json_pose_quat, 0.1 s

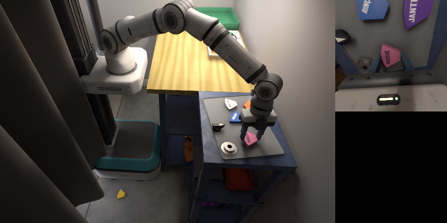R 648 -417 891, 1 -11 -99, 100 7 1, 50. Base. Camera 365 -912 1517, -5 70 -72, 100 6 0
{"arm": {"position": [0.648, -0.417, 0.891], "rotation": [0.042, 0.680, 0.731, -0.035], "gripper": 0.050}, "base": [0.000, 0.000, 0.000]}

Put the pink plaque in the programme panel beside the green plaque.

{"arm": {"position": [0.648, -0.410, 0.928], "rotation": [0.042, 0.686, 0.725, -0.035], "gripper": 0.046}}
